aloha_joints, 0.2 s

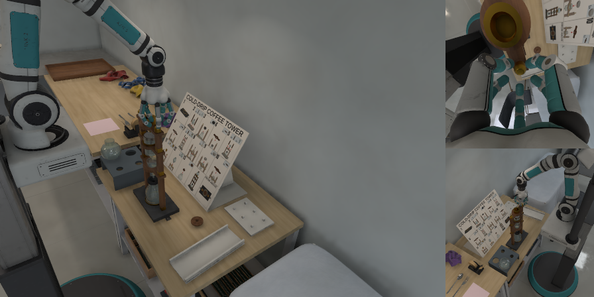R joints -3 4 130 0 46 75, 441 19 473, 0 0 -100, 31 -95 0, 44, tips 0 -30 147, 29 -9 147, 18 24 147, -18 24 146, -28 -9 147. Torso joints 882. Base. Camera 20 -925 1012, 52 66 -54, 81 -59 6
[-0.045, 0.065, 2.276, 0.002, 0.796, 1.303, 0.28, 0.000, -0.030, 0.147, 0.029, -0.009, 0.147, 0.018, 0.024, 0.147, -0.018, 0.024, 0.146, -0.028, -0.009, 0.147, 0.882, 0.000, 0.000, 0.000]

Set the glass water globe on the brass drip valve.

[-0.055, 0.038, 2.267, 0.002, 0.832, 1.313, 0.35, 0.000, -0.037, 0.147, 0.035, -0.011, 0.147, 0.022, 0.030, 0.147, -0.022, 0.030, 0.146, -0.035, -0.011, 0.147, 0.882, 0.000, 0.000, 0.000]
